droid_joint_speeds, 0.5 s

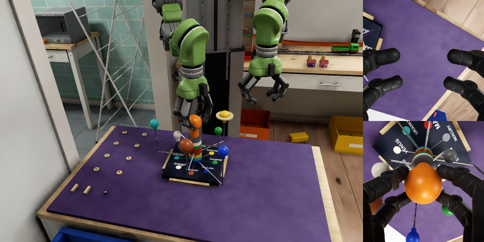R joints -5 -17 55 73 125 141 4, 463 -165 960, 1 0 -100, -58 81 0, 31, tips 19 -24 146, 18 23 146, -18 22 146, -18 -23 146. L joints -23 -20 52 84 112 157 52, 408 60 981, 0 0 -100, -11 99 0, 50, tips 19 33 132, 18 -33 132, -18 -33 132, -18 33 132. Torso joints 827. Base. Camera 1193 -239 1408, -85 4 -52, 8 99 -6

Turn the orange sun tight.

[0.00, 0.20, -0.38, 0.29, -0.21, 0.27, 1.88, 0.87, 0.000, 0.000, 0.000, 0.000, 0.000, 0.000, 0.000, 0.000, 0.000, 0.000, 0.000, 0.000, 0.00, 0.00, 0.00, 0.00, 0.00, 0.00, 0.00, 0.60, 0.000, 0.000, 0.000, 0.000, 0.000, 0.000, 0.000, 0.000, 0.000, 0.000, 0.000, 0.000, 0.000, 0.000, 0.000, 0.000]
